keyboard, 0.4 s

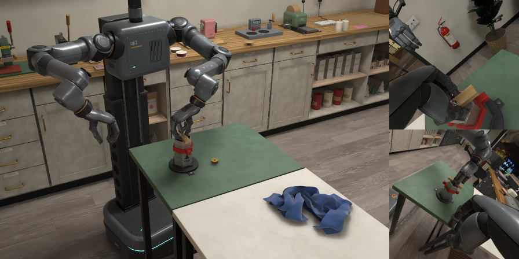R -324 696 1269, 0 100 0, 91 0 42, 14, tips 17 31 123, 25 62 125, 6 62 124, -14 62 121. L -58 775 1444, 0 100 -2, 91 1 41, 17, tips 17 -29 124, 25 -62 125, 6 -62 125, -14 -42 56. Base. Camera 923, 0 46 89, 100 1 0

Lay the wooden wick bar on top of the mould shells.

L> z5 thumb -2 22 6 index 1 -13 3 middle 0 -12 3
